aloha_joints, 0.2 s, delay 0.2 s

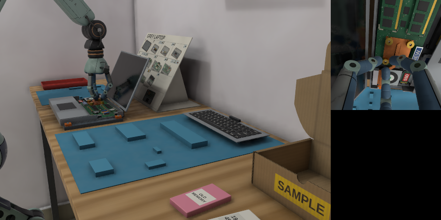R joints -8 15 116 -3 40 -148, 397 58 43, -1 -1 -100, -93 36 1, 17, tips 0 -17 146, 14 8 146, -14 8 146. Torso joints 210. Base. Camera 99 -1183 345, 41 87 -28, 90 -43 -2
[-0.143, 0.255, 2.019, -0.050, 0.702, -2.589, 0.12, 0.000, -0.017, 0.146, 0.014, 0.008, 0.146, -0.014, 0.008, 0.146, 0.210, 0.000, 0.000, 0.000]

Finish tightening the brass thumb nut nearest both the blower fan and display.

[-0.140, 0.261, 2.020, -0.039, 0.695, -2.895, 0.12, 0.000, -0.017, 0.146, 0.015, 0.007, 0.146, -0.014, 0.008, 0.146, 0.210, 0.000, 0.000, 0.000]
